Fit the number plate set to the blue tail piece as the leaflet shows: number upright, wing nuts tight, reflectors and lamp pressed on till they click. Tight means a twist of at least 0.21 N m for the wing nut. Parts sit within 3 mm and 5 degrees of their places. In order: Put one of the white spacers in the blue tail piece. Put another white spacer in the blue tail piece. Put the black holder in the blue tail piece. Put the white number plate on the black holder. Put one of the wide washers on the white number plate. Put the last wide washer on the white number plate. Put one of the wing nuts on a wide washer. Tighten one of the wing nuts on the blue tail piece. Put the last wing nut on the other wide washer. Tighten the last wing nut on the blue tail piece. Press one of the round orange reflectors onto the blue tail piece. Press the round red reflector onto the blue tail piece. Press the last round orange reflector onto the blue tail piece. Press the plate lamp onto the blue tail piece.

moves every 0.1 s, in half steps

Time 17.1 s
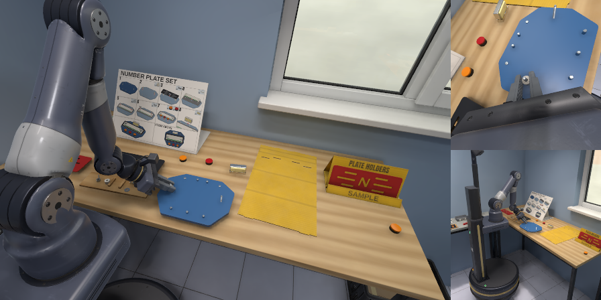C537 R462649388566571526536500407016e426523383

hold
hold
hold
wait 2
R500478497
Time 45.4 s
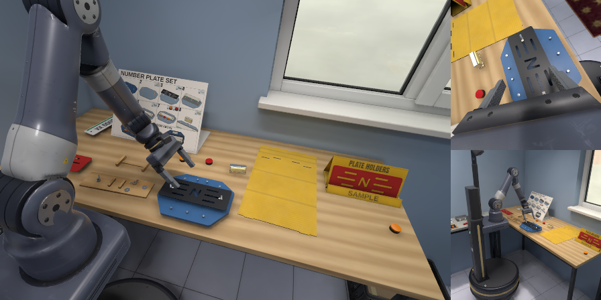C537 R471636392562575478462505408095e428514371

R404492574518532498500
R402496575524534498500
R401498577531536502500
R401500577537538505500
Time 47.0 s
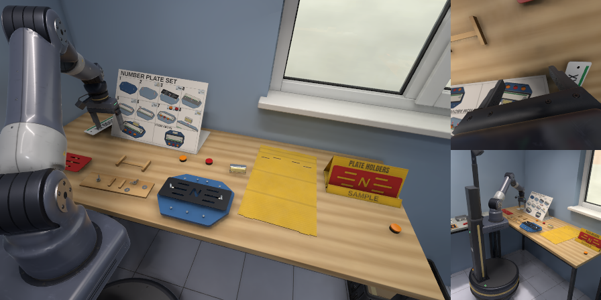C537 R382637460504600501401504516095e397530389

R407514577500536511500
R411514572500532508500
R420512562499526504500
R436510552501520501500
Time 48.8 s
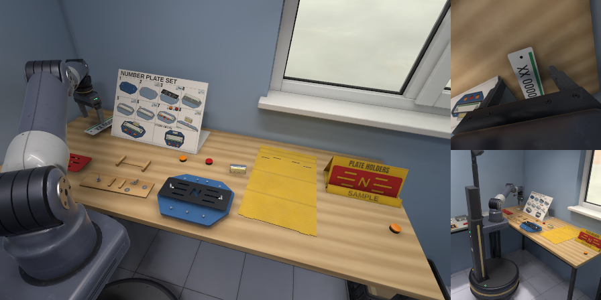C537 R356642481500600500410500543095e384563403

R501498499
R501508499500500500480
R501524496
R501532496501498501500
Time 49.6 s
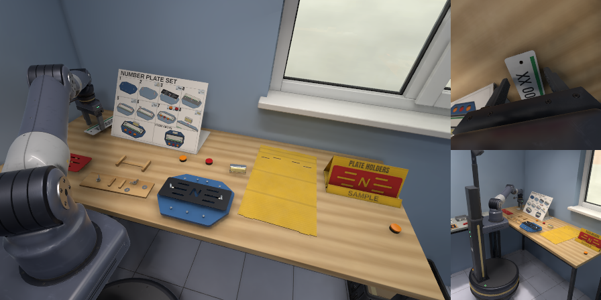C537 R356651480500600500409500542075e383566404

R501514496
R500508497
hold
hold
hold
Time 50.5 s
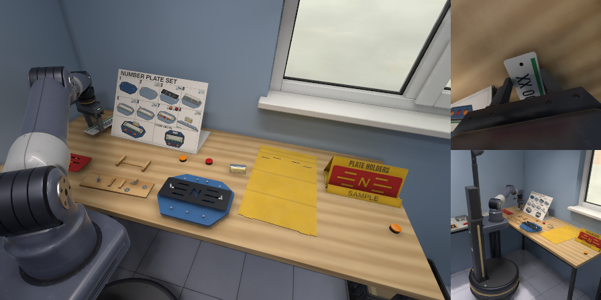C537 R356653480500600500409500542061e383568404

R503496497500500500490
R503498497500500500490
R501498499500500500490
hold
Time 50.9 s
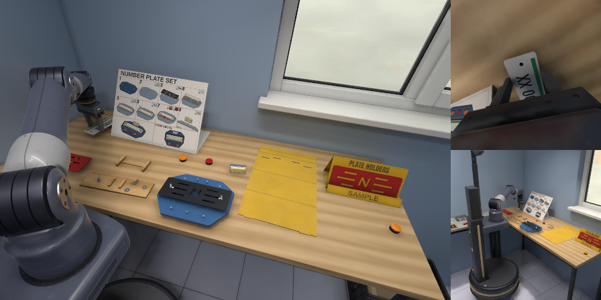C537 R356653480500600500409500542061e383568404

hold
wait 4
R500472497
R500448492
R495436470
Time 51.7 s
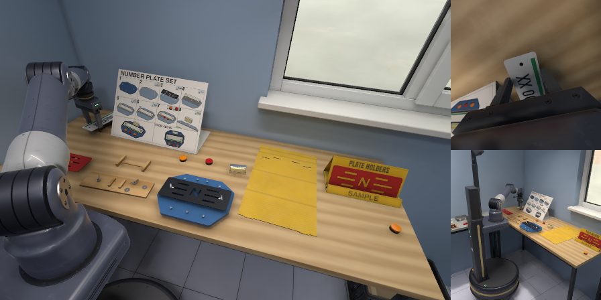C537 R356646479500600500409500542061e383564403

R486440442
R480438417503494500500
R480440400503490500500
R491444391504484499500
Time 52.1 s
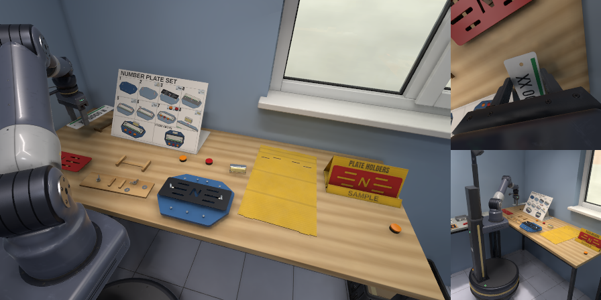C537 R351633460500600502407499537061e382540392

R512452389508478497500
R543460397513472496500
R572472408514468494500
R593484421515466490500
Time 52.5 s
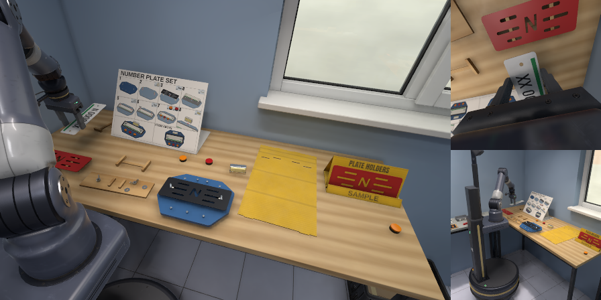C537 R363626439502599513401500515061e389518373

R605492432515464487500
R612498441514462483500
R615500447512462479500
R618500447508460477500
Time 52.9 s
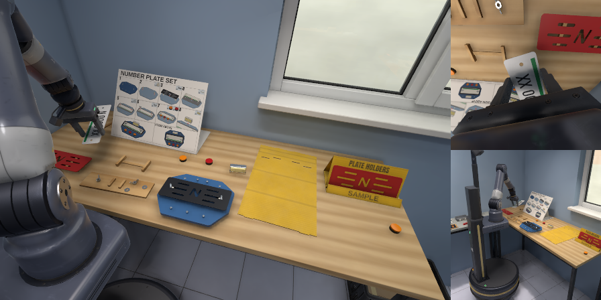C537 R387625427509596525402512486061e399507359

R618500447504458476500
R619500448498458476500
R619500448493458476500
R619502448484458479500
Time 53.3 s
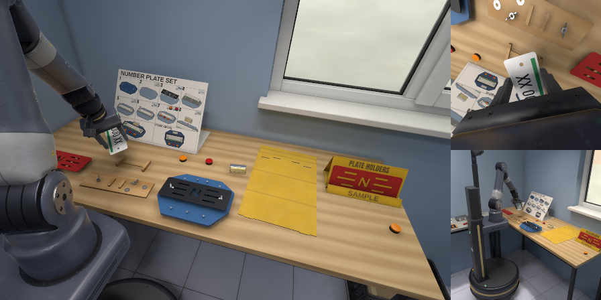C537 R412626415516595526415527455061e408502350

R619502448478460482500
R619500451476460488500
R618500450476460493500
R618500450476460499500
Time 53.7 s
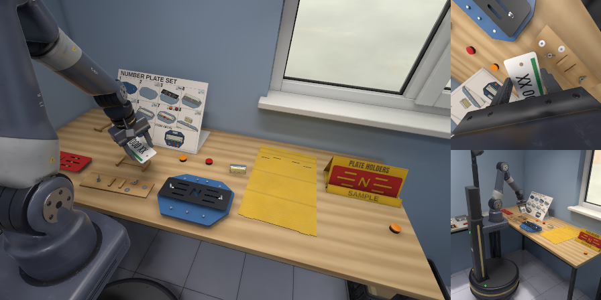C537 R438626404516598515436521426061e417501346

R618502450475462503500
R618506450479464507500
R614508451482466510500
R615512450486468512500
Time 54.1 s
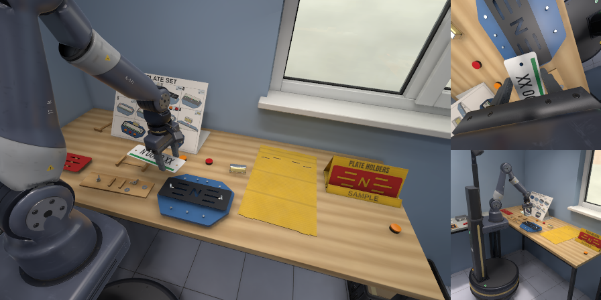C537 R463627393507600503458505409061e428503347

R614518451489470512500
R611528451493474510500
R607534453496478507500
R594534457
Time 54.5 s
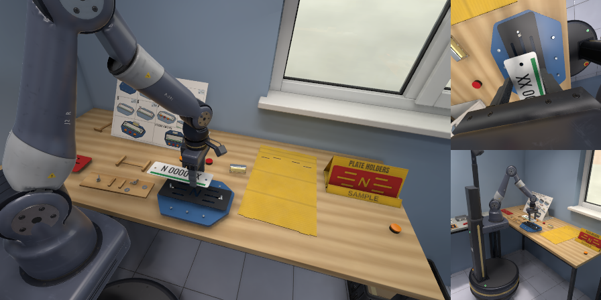C537 R486634383499600499475499403061e444508349

R577534466500496500500
R555534478
R537534485
R518520493
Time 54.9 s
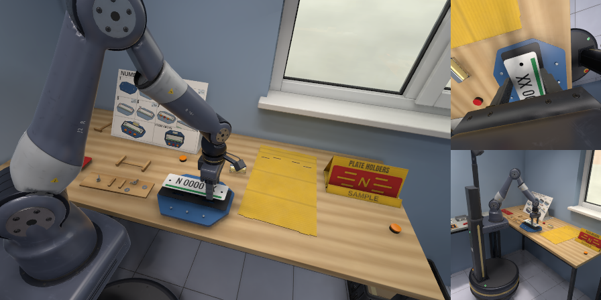C537 R497641378499600500476499403061e455513350

hold
hold
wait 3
R499500501
hold
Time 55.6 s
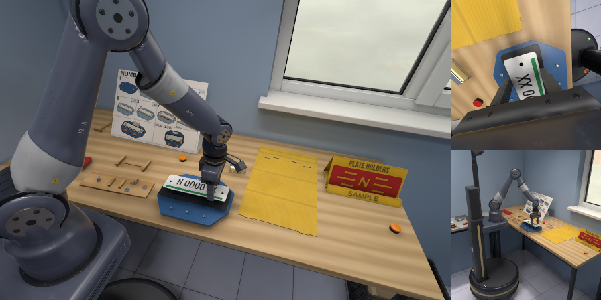C537 R497641378500600500476499403061e456514350

R497500500
hold
hold
R497504500
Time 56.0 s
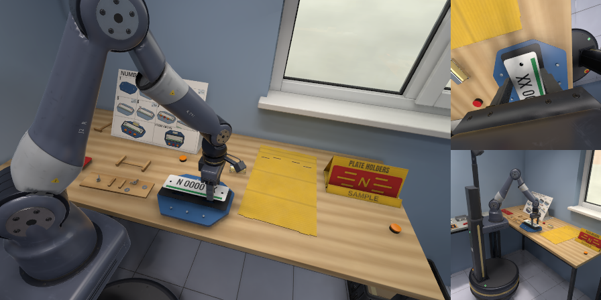C537 R496641378500600500476499403061e456514350

R497508500
R497510500
R496508499
hold
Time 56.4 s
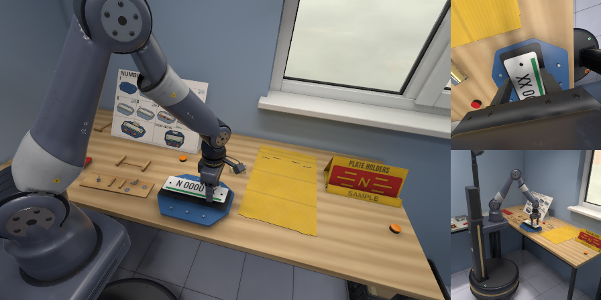C537 R496643379500600500476499403061e457515351

hold
hold
R500502500
R500504500
R500506497
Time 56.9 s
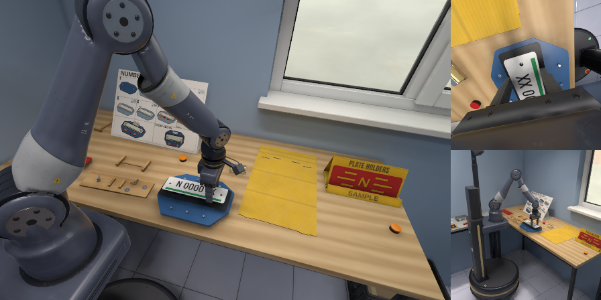C537 R496644379499600500476499403061e457515352

R500508497
R499508499
R500508500
R500508500
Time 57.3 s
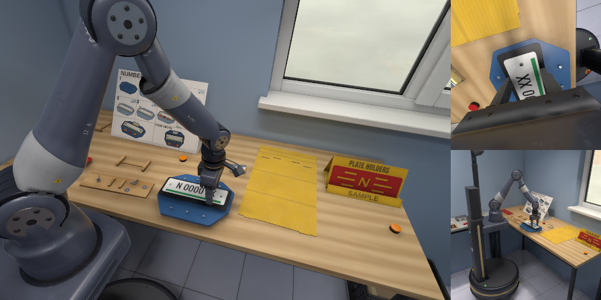C537 R496646378500600500476499403061e459516352

R500508500
R499506499
hold
hold
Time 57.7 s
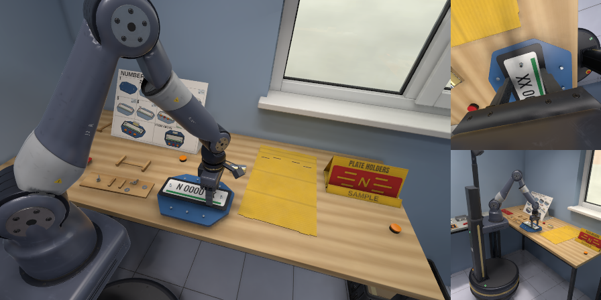C537 R496647378500600500476500403061e459517353

R500498500
hold
hold
R499500499
R499500499500500500510
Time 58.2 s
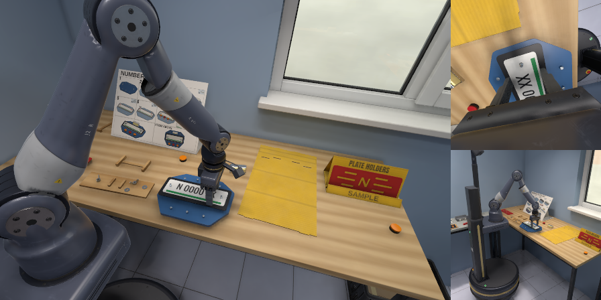C537 R496647378499600500476499403062e459517353

hold
hold
hold
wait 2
R499484499
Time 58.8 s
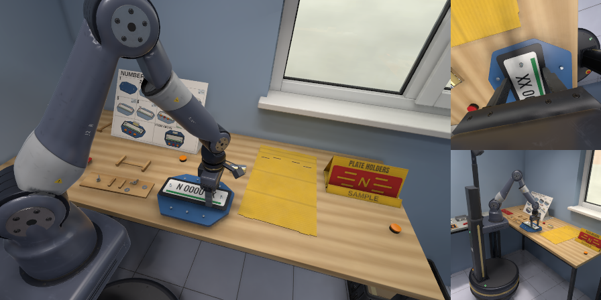C537 R496647378499600499476499403071e459517353

R499466499
R499458499
R500456500
R500458500
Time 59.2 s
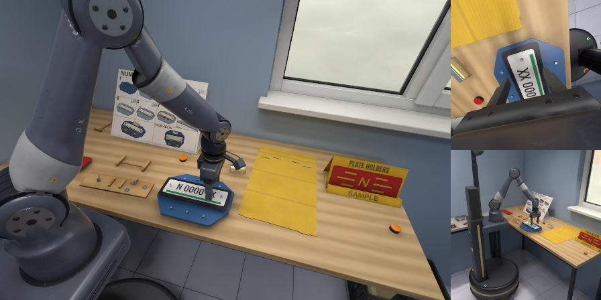C537 R496638378500600500476500403071e454513349

R500464500
R499480499
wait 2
R500500500
hold
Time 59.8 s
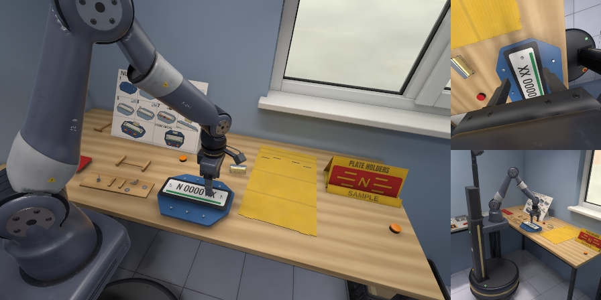C537 R496634378500600499476499403071e452511348

B496494500
B489484500
B481474500
B474465500
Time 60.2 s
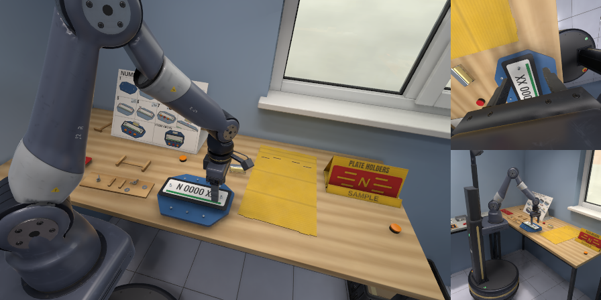C537 R502634371500600499476499403071e457511342

B469458500
B466452501
B465450501
B465450500
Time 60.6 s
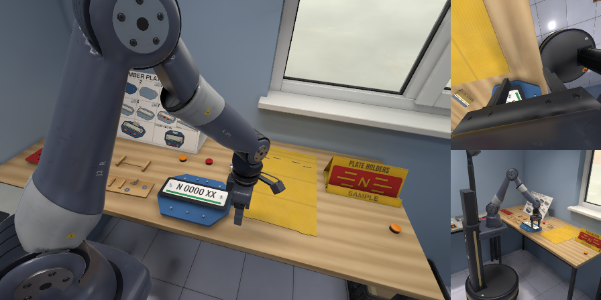C537 R519634351500600500476499403071e473511323

B467454500
B470459500
B475466500
B482475500
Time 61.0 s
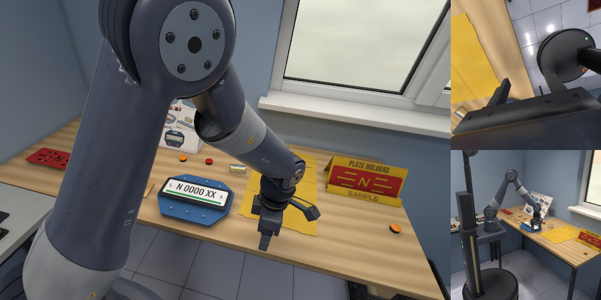C537 R533634334499600500476500403071e487511305

B490486500
hold
hold
hold
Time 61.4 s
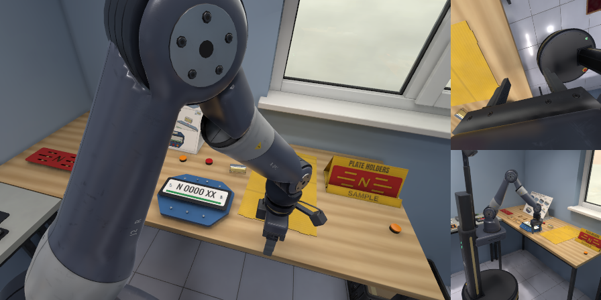C537 R534634333500600500476499403071e490511302

hold
hold
R478496509500496497460
R455490521501490496460
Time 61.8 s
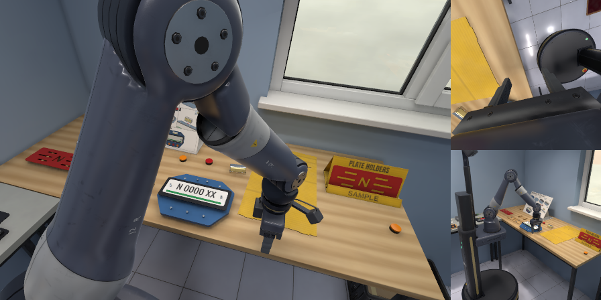C537 R531634334501600500478500402062e489510302

R434486531500484492462
R421486535501478487500
R407484541504472482500
R397484545505466474500
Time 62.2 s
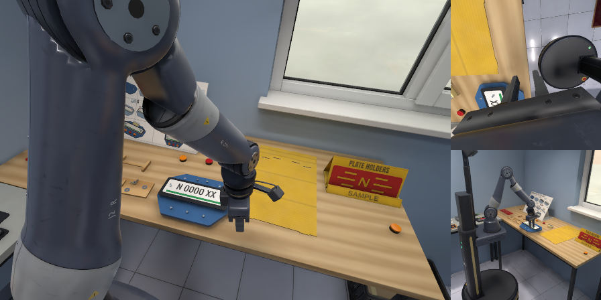C537 R513631343513599502497503400029e476505302

R393486550508460472500
R392488551511456472500
R389492551510454476500
R388494550508452480500
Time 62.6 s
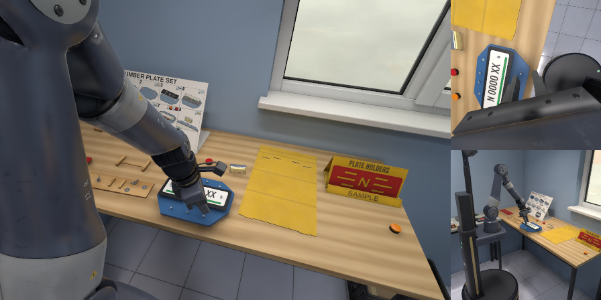C537 R489628354530594516531506405029e460502301

R386498551504450487500
R385502553499448496500
R385510556492446506500
R386518554483448512500
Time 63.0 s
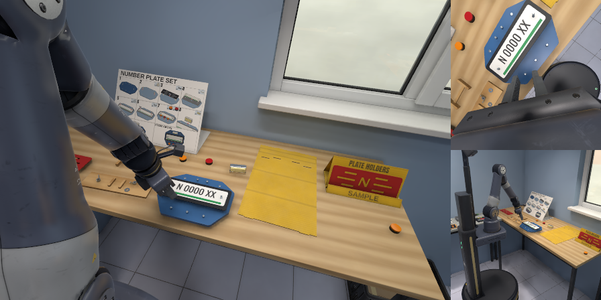C537 R463629365523594524566503425029e452502305

R389524554476452516500
R391532553472454517500
R393538550472456517500
R399544547475460517500
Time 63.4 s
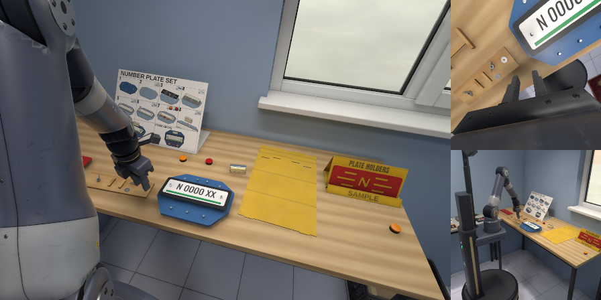C537 R440637376507599510587499451029e445509319

R413542541480468512500
R427536535486476509500
R442530528492484506500
R458522520496490504500
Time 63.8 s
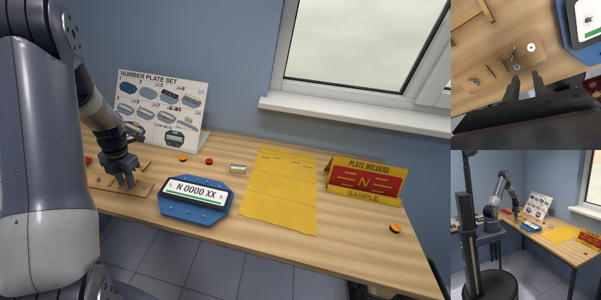C537 R424645384501600501594499466029e438519332

R478512509
R494502503499498501500
hold
hold
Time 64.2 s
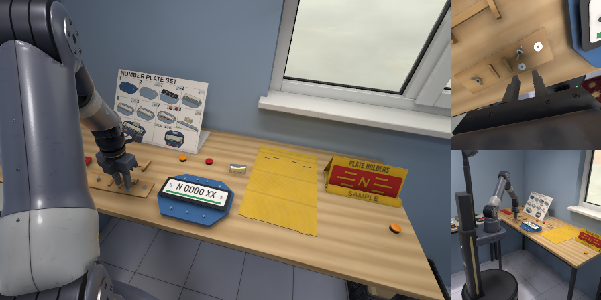C537 R423645385500600499595500467029e436521334

hold
hold
hold
R503498497
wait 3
R501508504501494501500
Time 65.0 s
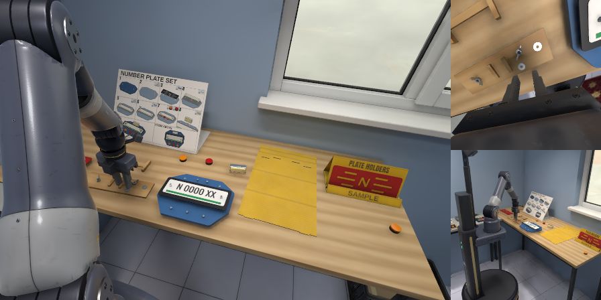C537 R423645384500600500594500467029e436520334

R500518508501488501500
R500522508500486500500
R499518507500486500500
R500516506500486500500
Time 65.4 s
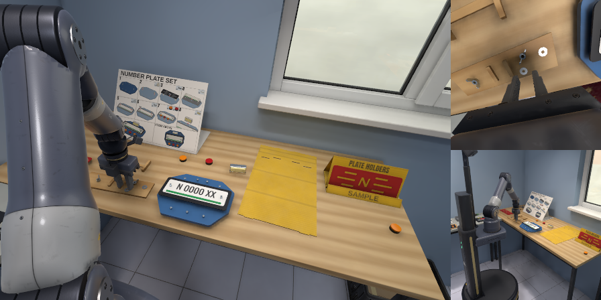C537 R422650387500600500597500477029e436524337

R501514504500488500500
R501512504501492499500
R500510503503494500500
R500510500
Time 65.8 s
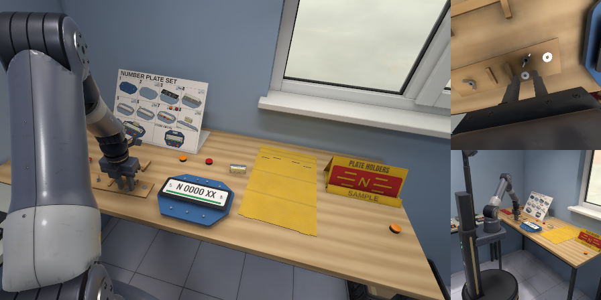C537 R422653388500600500599500484029e435526339

R501510499
R501506499
hold
hold
hold
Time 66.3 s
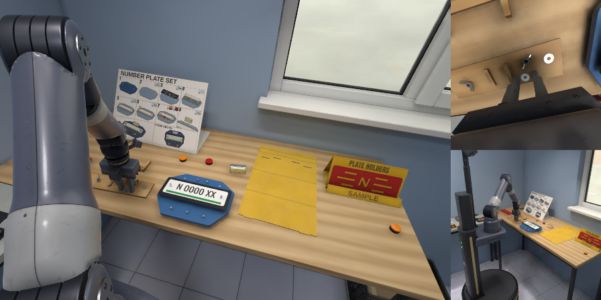C537 R422654388500600501599500484029e435527340

R501500499
hold
R501498499
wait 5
R501498499500500500471
hold
hold
R500500500
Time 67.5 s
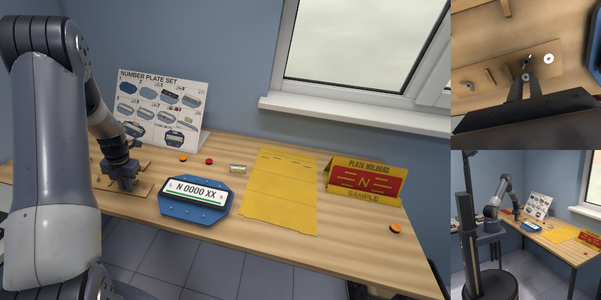C537 R422654388500600500599500484016e435527340

hold
hold
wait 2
R501474499500502500500
R506452497500508500500
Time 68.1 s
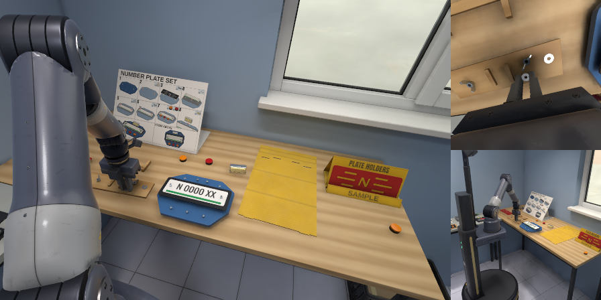C537 R422652388500600500599500483016e435526339

R528452494500522500500
R554464493499538501500
R569476495499550501500
R573484493499556499500
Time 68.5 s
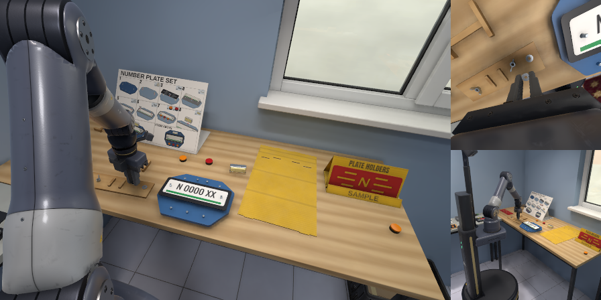C537 R432644387499600500591500458016e441520334

R573488493499556499500
R571490493500554500500
R566492492500550500500
R559492493499542499500
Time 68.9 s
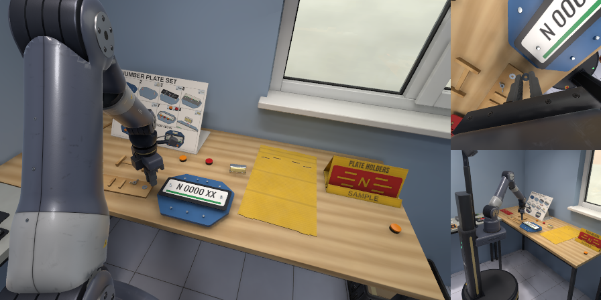C537 R447642386500600500566500425016e449518333

R554492493499532499500
R547492495501524499500
R528496497
R508498497500502500500
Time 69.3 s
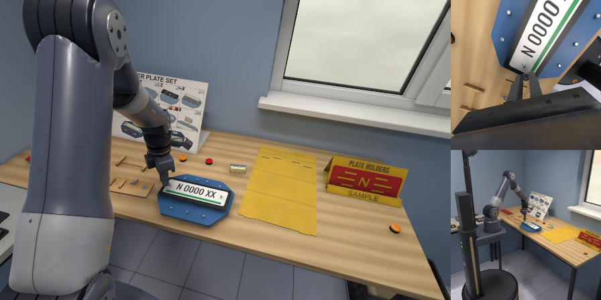C537 R457641385500600500551500414016e454517332

hold
R501498499
hold
R509500503
R516504507
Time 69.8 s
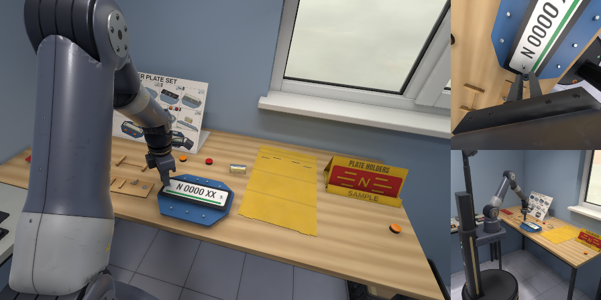C537 R457641386500600499551499414016e455517332

R517504508
R513504507
R509506503
R504508501
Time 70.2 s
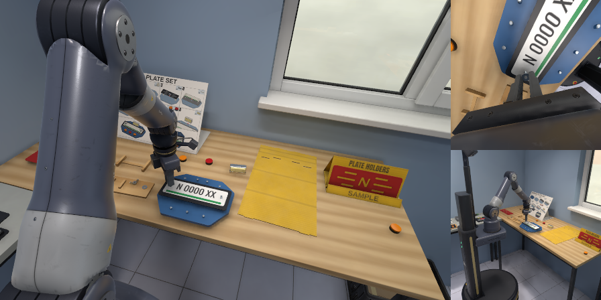C537 R460643387500600499552499414016e456519333

hold
R501500499
hold
hold
R500502497
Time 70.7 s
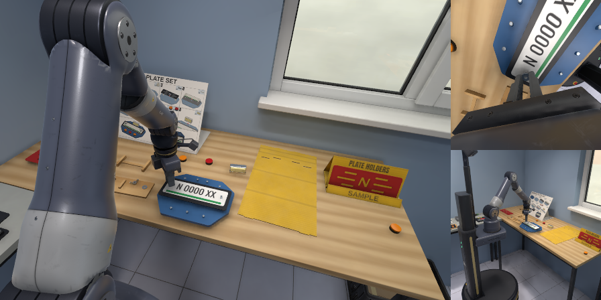C537 R460643387500600499552499414016e456519334

R500506497
R500508497
R500508497
R500510497
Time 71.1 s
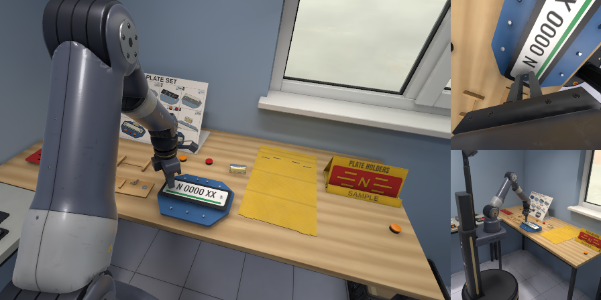C537 R460645387500600499552499414016e456520335

R501510499
R501508499
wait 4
R500500497
hold
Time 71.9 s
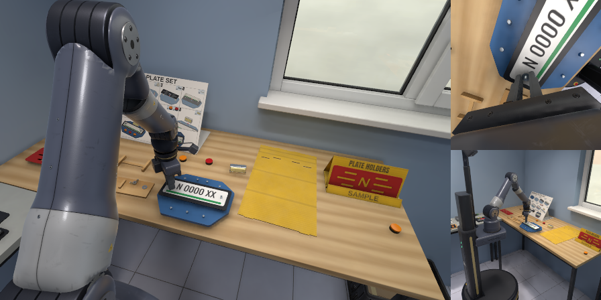C537 R460647387500600499552499414016e456521336

hold
R500500497500500500511
hold
hold
hold
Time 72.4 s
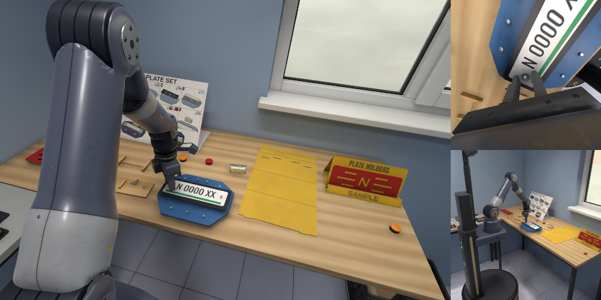C537 R460647387500600499552499414027e456521336

hold
hold
R500474500
R494454500500498500500
R462466502500492500500
